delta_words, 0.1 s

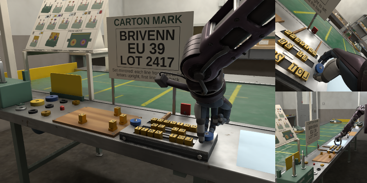R 148 213 452, 0 100 0, 55 1 83, 33, tips 13 16 104, 20 62 105, 6 62 106, -8 34 55, -18 33 50. Base. Camera 242, 0 24 97, 100 1 0

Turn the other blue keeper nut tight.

R right 3 near 1 ccw 25 open 1t500499500i500499500m500499500r500500500l500500500 B500500500
